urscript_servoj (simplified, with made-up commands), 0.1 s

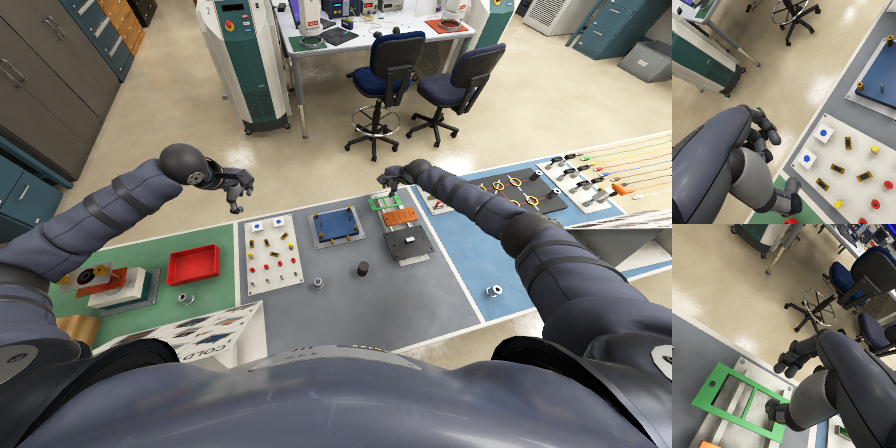R joints 53 29 -71 59 46 -39 26, 677 -204 71, 0 0 -100, 98 21 0, 33, tips 15 22 124, 24 68 126, 6 71 125, -10 40 67, -21 39 60. L joints 42 57 -50 117 49 -78 39, 492 248 237, -15 5 -99, -97 18 15, 26, tips 16 -18 114, 17 -73 107, 6 -44 73, -10 -40 65, -21 -39 59. Torso joints 889. Base. Head 0 59. Camera 118 0 736, 52 0 -85, -1 -100 0
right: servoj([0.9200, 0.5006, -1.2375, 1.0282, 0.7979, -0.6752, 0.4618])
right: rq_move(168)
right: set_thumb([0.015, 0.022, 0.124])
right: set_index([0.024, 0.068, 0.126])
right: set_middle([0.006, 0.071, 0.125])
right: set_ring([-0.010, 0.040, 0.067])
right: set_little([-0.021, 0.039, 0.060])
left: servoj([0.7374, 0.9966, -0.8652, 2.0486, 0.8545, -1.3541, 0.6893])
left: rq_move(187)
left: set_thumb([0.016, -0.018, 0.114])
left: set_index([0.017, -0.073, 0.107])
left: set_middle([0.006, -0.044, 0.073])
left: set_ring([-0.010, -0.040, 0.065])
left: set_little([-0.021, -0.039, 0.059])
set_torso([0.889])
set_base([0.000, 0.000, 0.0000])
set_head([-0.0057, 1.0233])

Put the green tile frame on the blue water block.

right: servoj([0.9120, 0.4888, -1.2375, 1.0048, 0.7940, -0.6576, 0.4570])
right: rq_move(203)
right: set_thumb([0.015, 0.031, 0.124])
right: set_index([0.024, 0.062, 0.126])
right: set_middle([0.006, 0.066, 0.125])
left: servoj([0.6269, 0.9690, -0.8818, 1.9770, 0.6564, -1.2483, 0.8354])
left: rq_move(182)
left: set_thumb([0.016, -0.016, 0.108])
left: set_index([0.016, -0.078, 0.108])
left: set_middle([0.006, -0.044, 0.074])
left: set_ring([-0.010, -0.040, 0.066])
left: set_little([-0.021, -0.039, 0.060])
set_base([0.000, 0.000, -0.0001])
